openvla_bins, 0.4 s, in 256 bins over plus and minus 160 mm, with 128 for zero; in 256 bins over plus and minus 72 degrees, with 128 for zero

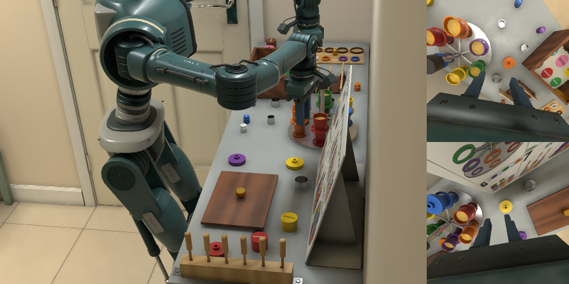R 237 -64 1755, 8 85 52, -48 49 -73, 29. L 279 -232 1973, 6 85 52, -27 -48 83, 54. Base. Camera 1009, -8 -85 -52

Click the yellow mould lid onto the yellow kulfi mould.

128 128 128 128 128 128 68 128 128 128 128 128 128 125 118 143 115
